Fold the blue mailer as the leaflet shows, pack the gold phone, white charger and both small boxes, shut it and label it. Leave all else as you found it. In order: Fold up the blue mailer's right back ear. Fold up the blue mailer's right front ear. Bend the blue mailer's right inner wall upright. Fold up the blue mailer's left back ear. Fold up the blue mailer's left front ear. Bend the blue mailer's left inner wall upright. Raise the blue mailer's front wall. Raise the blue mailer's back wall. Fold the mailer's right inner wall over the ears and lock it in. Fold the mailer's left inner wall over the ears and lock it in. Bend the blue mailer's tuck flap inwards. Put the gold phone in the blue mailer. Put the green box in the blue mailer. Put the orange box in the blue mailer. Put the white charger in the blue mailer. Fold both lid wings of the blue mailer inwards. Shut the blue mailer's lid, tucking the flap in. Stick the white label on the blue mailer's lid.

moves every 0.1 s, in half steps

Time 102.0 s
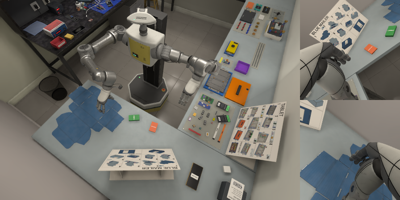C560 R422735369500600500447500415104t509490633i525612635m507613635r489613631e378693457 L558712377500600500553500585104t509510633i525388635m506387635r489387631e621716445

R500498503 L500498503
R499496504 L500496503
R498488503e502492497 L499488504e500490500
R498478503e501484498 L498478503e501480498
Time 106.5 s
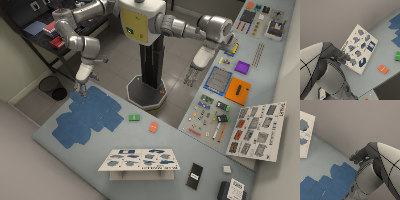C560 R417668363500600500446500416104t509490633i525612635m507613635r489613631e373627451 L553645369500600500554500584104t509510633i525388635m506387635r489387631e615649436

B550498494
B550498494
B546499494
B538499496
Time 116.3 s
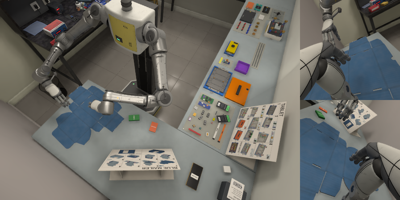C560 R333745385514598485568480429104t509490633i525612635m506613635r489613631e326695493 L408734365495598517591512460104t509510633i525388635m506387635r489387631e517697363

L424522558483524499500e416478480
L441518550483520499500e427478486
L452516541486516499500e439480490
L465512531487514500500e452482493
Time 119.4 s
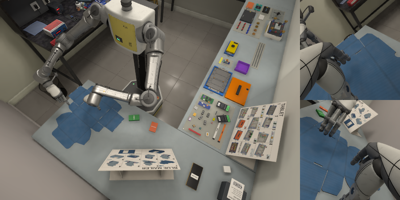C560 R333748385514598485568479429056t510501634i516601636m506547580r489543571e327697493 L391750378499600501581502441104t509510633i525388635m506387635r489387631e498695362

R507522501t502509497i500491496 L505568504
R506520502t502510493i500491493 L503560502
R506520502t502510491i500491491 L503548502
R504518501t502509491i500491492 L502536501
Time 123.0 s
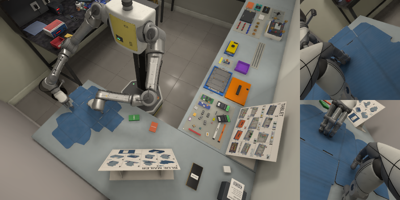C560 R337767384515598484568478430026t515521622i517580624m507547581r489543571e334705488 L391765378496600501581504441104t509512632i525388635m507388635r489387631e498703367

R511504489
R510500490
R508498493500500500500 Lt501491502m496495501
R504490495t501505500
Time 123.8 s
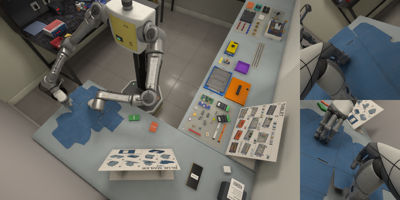C560 R339759382514598485568479429031t514516623i517580624m507547581r489543571e333703488 L391765378496600501581504441104t509512632i525388635m507388635r489387631e498703367

R531454476t502510498 Lt501491502
R540460468t502511498
R548470464t502512499 Lt501492502
R554486461t502511500 Lt501493501
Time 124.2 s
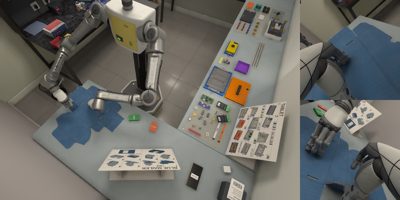C560 R347751376514598485568479429022t516525620i517580624m507547581r489543571e332701485 L392765378496600501580504441104t509512632i525388635m507388635r489387631e497703367

R554500461e512504469 Lt501494501
R550512463t500501502
R546518465t499497502
R542526469t499495502
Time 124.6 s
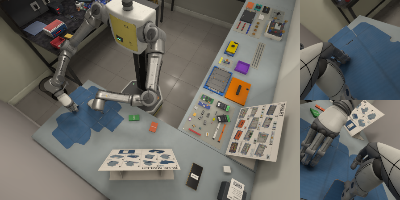C560 R357753368514598485568479430019t516529621i517580624m507547581r489543571e335702479 L392765378496600501580503441104t509511632i525388635m507387635r489387631e497703366

R537532473t499494502 Lm496495502
R529538479t499494501
R524540483t499494501
R515538487
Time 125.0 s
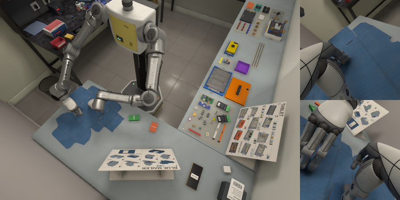C560 R363760364515598485568479430025t515522623i517580624m507547581r489543571e340706474 L392765378496600501580504441104t509511632i525388635m507387636r489387631e498703366

R510534490t500497500
R505526494t500498500
R502518497 Lm495495501
Rt500499500
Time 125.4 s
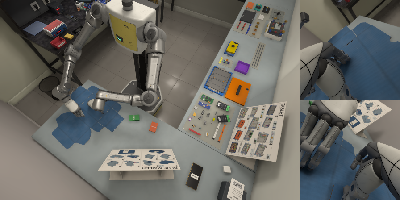C560 R364764363514598485568479429027t515520622i517580624m507547581r489543571e343708472 L392765378496600501580504440104t509511632i525388635m507387636r489387631e498703367

Lm495496501
Rt500500501
hold
Rt500501501
R492490504
R484466510 Lm496496500
R468442521t500501501
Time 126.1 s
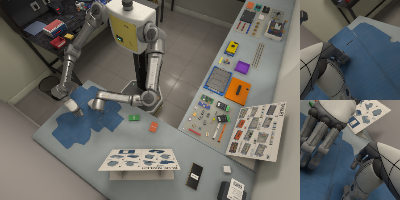C560 R363761364514598485568479430027t515521622i517580624m507547581r489543571e341707473 L392765378496600501580504440104t509511632i525388635m506387635r489387631e497703366

R454432533t500501500
R445436544
R441446553
R442466564 Lm496497502
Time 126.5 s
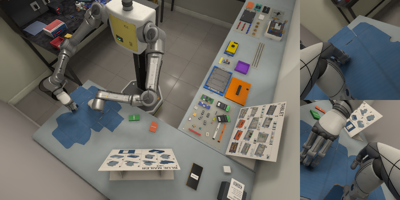C560 R354748372514598484568479429026t515521623i517580624m507547581r489543571e333702482 L392765378497600501580503440104t509511632i525388635m506387634r489387631e497703366

R446486575
R463504583
R483510586e480496581
R510516584
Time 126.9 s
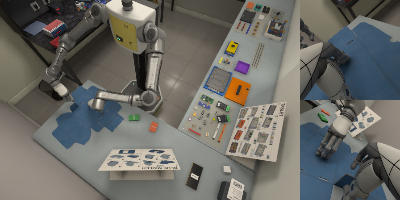C560 R346747389514598484568479430026t515521623i517580624m507547581r489543571e328700499 L392765378497600501580503440104t509511632i525388635m506387635r489387631e497703366

R532520583
R544524583 Lm496497502
R547524583
R547524583
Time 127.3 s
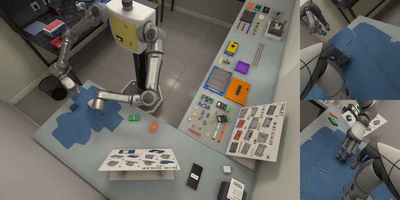C560 R354751406514598484568479430026t515521623i517580624m507547581r489543571e328702516 L392765378496600501580503440104t509511632i525388635m506387635r489387631e497703367

R547524583 Lm496497502
R545526579
R545528573
R533536551
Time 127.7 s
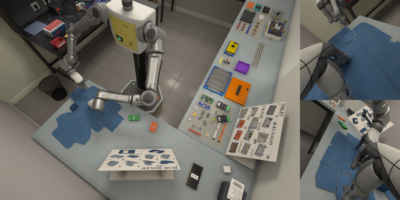C560 R364756423514598484568479429026t515521623i517580624m507547581r489543571e331703532 L392765378496600501580503440104t509511632i525388635m506387635r489387631e497703367

R520544523
R509548505 Lm496497502
R502542497
R501530496
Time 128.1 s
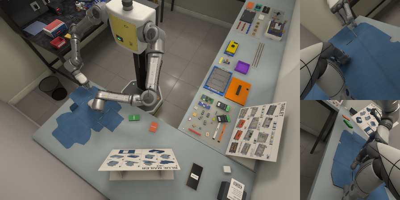C560 R367764426514598484568479430026t515521623i517580624m507547581r489543571e334707535 L392765378496600501580504440104t509511632i525388635m506387635r489387631e497703367

R502520494 L502536501
R508510493
R510504490
R510500490
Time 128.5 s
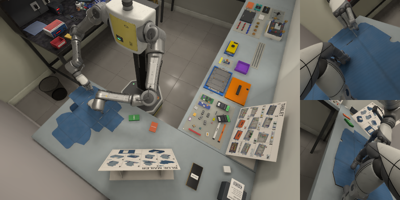C560 R368767425515598484568479430026t515521622i517580624m507547581r489543571e335708533 L392765378496600501580504440104t509511632i525388635m506387635r489387631e497703367

R506498492
R504490495
R504480495t501505499
R506466492t501506499
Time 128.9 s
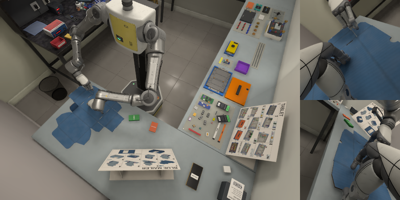C560 R369766424514598485568479430030t514517623i517580624m507547581r489543571e335708533 L392765378496600501580504440104t509511632i525388635m506387635r489387631e497703367

R511458489t502508499
R520454485
R528454477t502510499
R539460470t502511498
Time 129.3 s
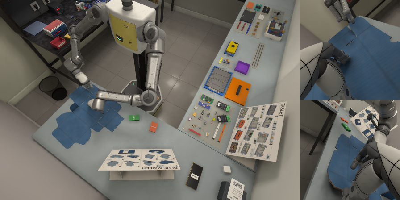C560 R372756422514598485568479429031t514516622i517580624m507547581r489543571e333707531 L392765378496600501580504440104t509511632i525388635m506387635r489387631e497703367

R546470465t502512498
R551486461t502512499
R555500459
R551512461t500502502
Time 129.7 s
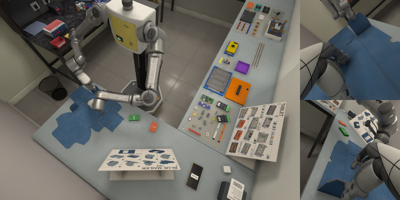C560 R381751415514598485568479430018t516529619i517580624m507547581r489543571e335711522 L392765378496600501580504440104t509511632i525388635m506387635r489387631e497703367

R547518466t500498503 Lm496496501
R541526471t499495503
R537534473t499494502
R528538477t499494501
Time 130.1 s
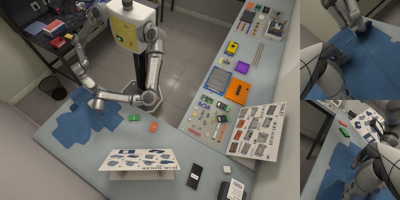C560 R390756408514598485568479430021t516526622i517580624m507547581r489543571e341718515 L392765378496600501580504440104t509511632i525388635m506387635r489387631e497703366

R523540480t499495501
R515536487t499496500 Lm496497501
R510532490
R505524494t500498500
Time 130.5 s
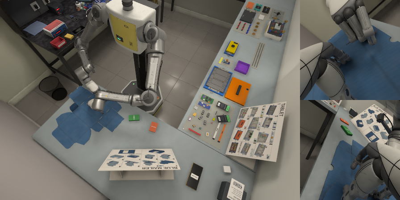C560 R394763405514598485568479430026t515521623i517580624m507547581r489543571e345722512 L392765378496600501580503440104t509511632i525388635m506387635r489387631e497703366

R504518495
R501510498t500499500
hold
Rt500501501
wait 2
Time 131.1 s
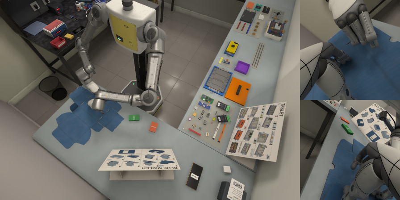C560 R395764405514598485568479430027t515520622i517580624m507547581r489543571e346722512 L392765378496600501580503440104t509511632i525388635m506387635r489387631e497703367

R495490503 Lm497498502
R485468509t500501501e489490511
R470446519t500501501
R457434530
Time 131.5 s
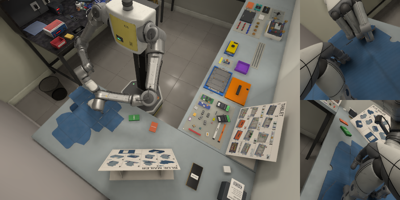C560 R392758407514598484568479429026t515521623i517580624m507547581r489543571e343720514 L392765378496600501580503441104t509511632i525388635m507387635r489387631e497703367

R444436535t500501500
R438444538t500500499
R426464533
R413484526 Lm496498502
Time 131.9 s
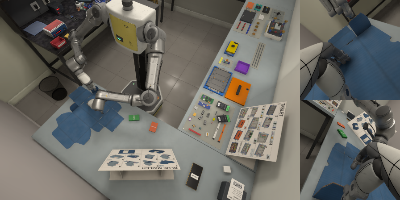C560 R380747414514598484568479430026t515521622i517580624m507547581r489543571e334709522 L392765378496600501580503441104t509511632i525388635m507387635r489387631e497703367

R407500518
R405508514e479462524
R407516508
R408522504
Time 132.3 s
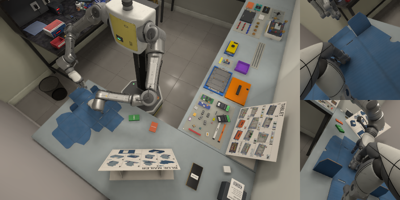C560 R361748418515598484568478430026t515521622i517580624m507547581r489543571e329701528 L392765378496600501580504441104t509511632i525388635m507387635r489387631e497703367

R407528498
R408532497
R412534495
R421534494 Lm496498501
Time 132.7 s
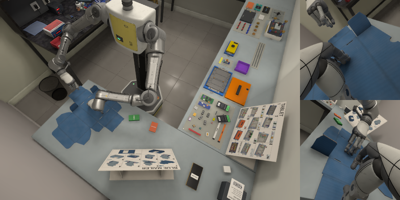C560 R343754418515598484568478430026t515521622i517580624m507547581r489543571e327699526 L392765378496600501580504441104t509511632i525388635m507387635r489387631e497703367

R442540496
R470548497
R492548497
R501542496
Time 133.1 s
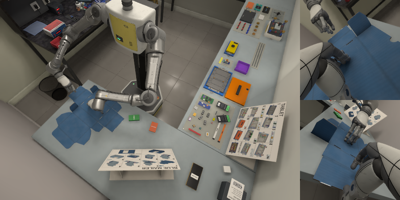C560 R335763417515598484568478430026t515521622i517580624m507547581r489543571e328702522 L392765378496600501580503441104t509511632i525388635m507387635r489387631e497703367

R504530495
R504520495 Lm495498502
R508510493
R513504490
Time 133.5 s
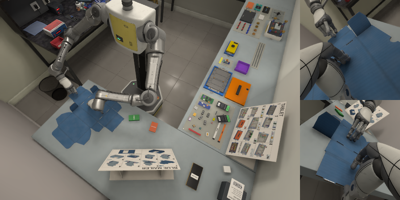C560 R336767416515598485568479430026t515521622i517580624m507547581r489543571e330704521 L392765378496600501580503440104t509511632i525388635m507387635r489387631e497703367

R510498490
R508496493
R504490495t501505500
R504478495
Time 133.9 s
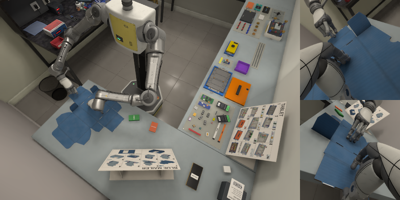C560 R337766416514598485568479430031t514517623i517580624m507547581r489543571e330704521 L392765378496600501580503440104t509511632i525388635m506387635r489387631e497703367

R508466493t501507499 Lm496498503
R513458490t502508499
R522456482t502509499
R531456476t502511499
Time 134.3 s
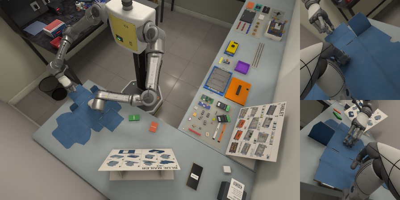C560 R339759415514598485568479430032t514515623i517580624m507547581r489543571e328701521 L392765378496600501580504440104t509511632i525388635m506388636r489387631e498703367

R540462468t502513498
R548470464t503515498
R554482461t503514498 Lm496497501
R555498459t502512500
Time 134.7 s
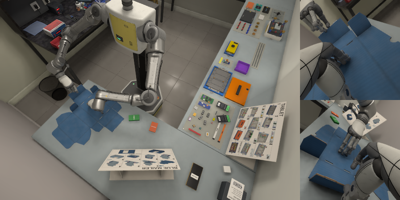C560 R346751409513598485568480429025t515522621i517580624m507547581r489543571e327700517 L392765378496600501580504440104t509511632i525388635m506388636r489387631e497703367

R551510461
R546516465t500502501
R524518483495498496500t500499501
R492516507493496492500t500497501
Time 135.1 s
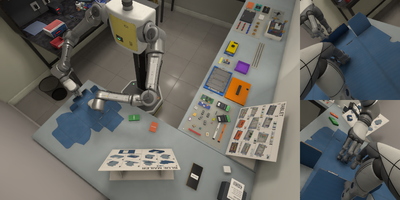C560 R356753402515598484568478430018t516529622i517580624m507547581r489543571e330704512 L392765378496600501580504440104t509511632i525388635m507387635r489387631e497703367

R467516525490492487500t499496501
R456516534485490483500t499496501
R450518537484488482500t499496500
R450518537485488483500t500497500
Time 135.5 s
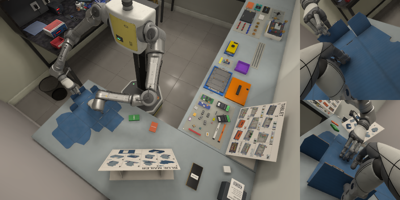C560 R349756408526594476570465437023t515524622i517580624m507547581r489543571e331706517 L392765378496600501580504440104t509511632i525388635m506387635r489387631e497703367

R455514531487490485500t500497500
R462512526488490486500
R476508517493494489500
R488506509
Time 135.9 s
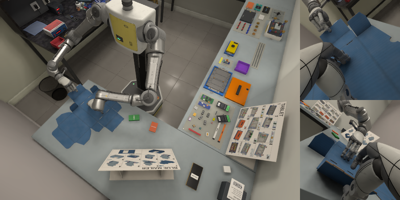C560 R342758413537588470569453445026t515521622i517580624m507547581r489543571e332708518 L392765378496600501580504440104t509511632i525388635m507387635r489387631e497703367

hold
R498502499500500500500
R500500497
Rt500501500i500499500
Rt501504500i501496500
R498502499t501505500i501495500
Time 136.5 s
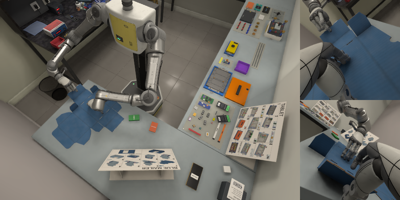C560 R342758414537588470569453446025t515521622i517580624m507547581r489543571e332708518 L392765378496600501580504440104t509511632i525388635m507387635r489387631e497703367

Rt501505500i500495500
Rt501505500i500495500
Rt501505500i500495500 Lm496498501
Rt501505500i501495500
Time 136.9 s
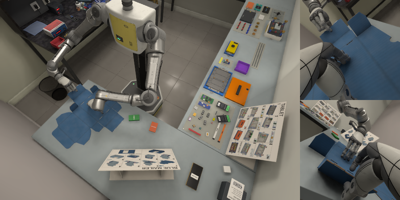C560 R342758414537588470569453445014t516529622i518572624m507547580r489543571e332708518 L392765378496600501580504440104t509511632i525388635m506387635r489387631e497703367

Rt501505500i501495500
Rt501505500i501495500
Rt501505500i500495500
Rt501505500i500495500
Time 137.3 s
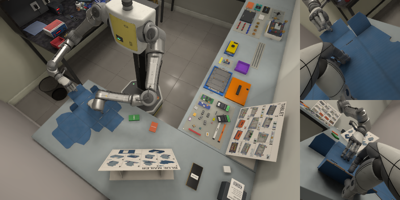C560 R342758414537588470569453445005t517535622i519567624m507547580r489543571e332708518 L392765378496600501580503440104t509511632i525388635m506387635r489387631e497703367

Rt501505500i500495500
Rt501505500i501495500
Rt501505500i501495500
Rt500499500i501495500
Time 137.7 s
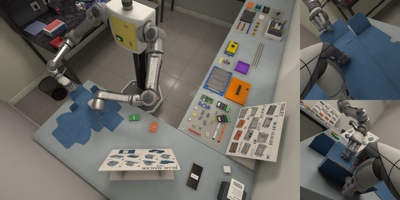C560 R342758414537588470569453445000t518541622i519561624m507547580r489543571e332708518 L392765378496600501580503440104t509511632i525388635m506387635r489387631e497703367

Ri500495500
Rt500503499i500498498
Rt501510497i501494496m500500497r500500498 Lm496498502
Rt502515495i502490493r500500497
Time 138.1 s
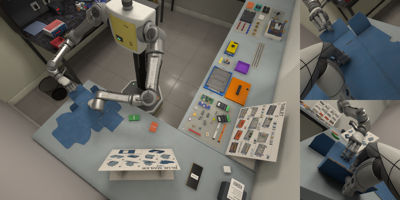C560 R342758414537588470569453445000t518542622i520557623m507547580r489543571e332708518 L392765378496600501580503440104t509511632i525388635m506387635r489387631e497703367

R502496497505500507500t501515494i502488493m500500496r500500497
R506490492512500514500t501513495m500500497r500500497e480474497
R507486491516498518500t501513495m500500497r500500497
R509482489515500520500t501513495m500500497r500500497 Lm495498503
